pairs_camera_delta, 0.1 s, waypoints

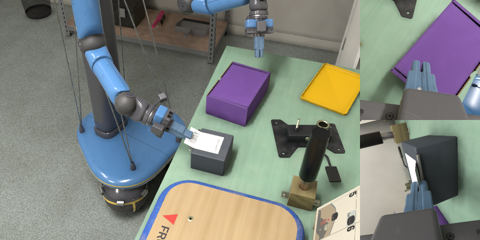R 26 49 1363, 89 46 1, -32 62 72, 0. L 287 -240 1547, 2 99 14, -100 3 -4, 3. Base. Camera 1049, 0 -73 -68

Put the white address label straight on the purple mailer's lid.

R: position x=+0 y=-3 z=-3 rotation rx=+0.0 ry=-0.2 rz=+0.1 grip=-1 | L: position x=+0 y=+1 z=+0 rotation rx=+0.1 ry=+0.1 rz=+0.3 grip=+4 | base forward=-1 left=+0 turn_left=+0.0
